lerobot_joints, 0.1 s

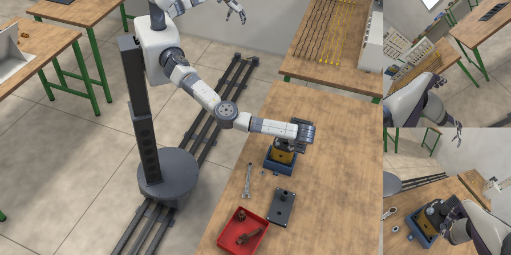R joints 61 69 -48 38 109 -97 -99, 477 -635 185, 1 0 -100, 40 92 0, 5, tips 15 32 125, 16 61 125, 6 43 74, -10 40 66, -21 39 60. L joints 60 53 -41 65 87 -75 -40, 646 425 217, 0 0 -100, -76 65 0, 96, tips 15 10 123, 21 -103 125, 4 -104 126, -13 -104 122, -29 -103 103. Torso joints 815. Base. Camera -216 -1457 1372, 19 66 -73, 95 -30 -3
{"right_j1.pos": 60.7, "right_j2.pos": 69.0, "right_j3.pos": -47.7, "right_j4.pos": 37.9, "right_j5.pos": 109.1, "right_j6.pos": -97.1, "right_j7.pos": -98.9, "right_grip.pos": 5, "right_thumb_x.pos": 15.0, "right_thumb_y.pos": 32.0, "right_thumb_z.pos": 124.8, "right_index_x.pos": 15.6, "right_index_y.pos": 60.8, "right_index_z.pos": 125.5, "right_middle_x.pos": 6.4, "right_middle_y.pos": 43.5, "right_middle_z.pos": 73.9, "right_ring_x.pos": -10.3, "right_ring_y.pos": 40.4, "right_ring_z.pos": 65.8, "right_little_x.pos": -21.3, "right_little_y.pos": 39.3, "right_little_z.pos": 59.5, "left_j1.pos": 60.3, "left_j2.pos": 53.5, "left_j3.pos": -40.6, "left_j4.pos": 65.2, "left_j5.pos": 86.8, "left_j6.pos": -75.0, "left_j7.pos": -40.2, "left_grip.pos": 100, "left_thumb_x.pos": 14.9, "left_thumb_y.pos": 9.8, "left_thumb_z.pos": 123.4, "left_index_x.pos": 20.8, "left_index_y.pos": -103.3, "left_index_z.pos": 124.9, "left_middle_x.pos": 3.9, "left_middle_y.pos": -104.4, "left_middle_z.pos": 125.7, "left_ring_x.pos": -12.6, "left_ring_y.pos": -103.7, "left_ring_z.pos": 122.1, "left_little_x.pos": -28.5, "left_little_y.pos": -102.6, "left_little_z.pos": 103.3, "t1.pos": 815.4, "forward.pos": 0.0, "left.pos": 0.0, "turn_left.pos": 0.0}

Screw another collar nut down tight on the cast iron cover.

{"right_j1.pos": 59.5, "right_j2.pos": 69.9, "right_j3.pos": -47.3, "right_j4.pos": 39.8, "right_j5.pos": 109.5, "right_j6.pos": -95.6, "right_j7.pos": -96.2, "right_grip.pos": 0, "right_thumb_x.pos": 16.0, "right_thumb_y.pos": 46.0, "right_thumb_z.pos": 120.0, "right_index_x.pos": 17.6, "right_index_y.pos": 46.2, "right_index_z.pos": 120.4, "right_middle_x.pos": 6.4, "right_middle_y.pos": 43.4, "right_middle_z.pos": 71.0, "right_ring_x.pos": -10.3, "right_ring_y.pos": 40.4, "right_ring_z.pos": 62.9, "right_little_x.pos": -21.3, "right_little_y.pos": 39.3, "right_little_z.pos": 57.6, "left_j1.pos": 60.2, "left_j2.pos": 53.6, "left_j3.pos": -40.5, "left_j4.pos": 65.4, "left_j5.pos": 86.9, "left_j6.pos": -74.9, "left_j7.pos": -40.2, "left_grip.pos": 100, "left_thumb_x.pos": 14.9, "left_thumb_y.pos": 9.9, "left_thumb_z.pos": 123.4, "left_index_x.pos": 20.7, "left_index_y.pos": -103.3, "left_index_z.pos": 124.9, "left_middle_x.pos": 3.9, "left_middle_y.pos": -104.5, "left_middle_z.pos": 125.6, "left_ring_x.pos": -12.5, "left_ring_y.pos": -103.8, "left_ring_z.pos": 122.1, "left_little_x.pos": -28.4, "left_little_y.pos": -102.7, "left_little_z.pos": 103.3, "t1.pos": 815.3, "forward.pos": 0.0, "left.pos": 0.0, "turn_left.pos": 0.0}
